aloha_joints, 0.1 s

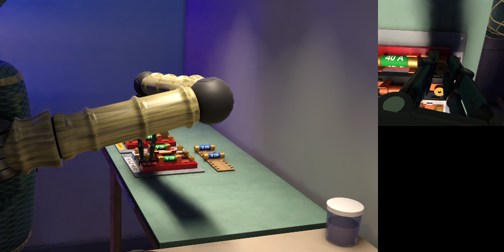R joints 101 11 84 105 -80 -84 -157, 598 187 71, 0 -1 -100, -93 36 0, 19. Torso joints 564. Base. Camera -19 -1398 621, 42 87 -26, 90 -43 3
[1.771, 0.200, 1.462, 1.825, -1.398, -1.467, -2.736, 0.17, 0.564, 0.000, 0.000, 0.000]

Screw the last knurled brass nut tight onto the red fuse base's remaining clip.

[1.770, 0.200, 1.460, 1.826, -1.399, -1.464, -2.733, 0.12, 0.564, 0.000, 0.000, 0.000]
